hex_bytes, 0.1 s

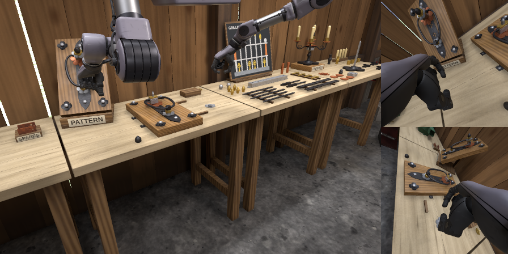R 148 290 1220, 0 100 0, -99 0 12, 7, tips 16 31 109, 22 61 110, 5 44 74, -11 40 66, -27 37 60. L -369 290 920, 0 100 0, 61 0 -79, 18, tips 16 -23 109, 23 -69 110, 5 -43 74, -11 -40 66, -27 -38 59. Base. Camera 1323, -1 43 90, 100 3 0

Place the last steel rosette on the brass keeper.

800800800800800800EF1800800800800800800800800800800800800800800800800800800800800800D0880080080080080080080080080080080080080080080082094B7FB
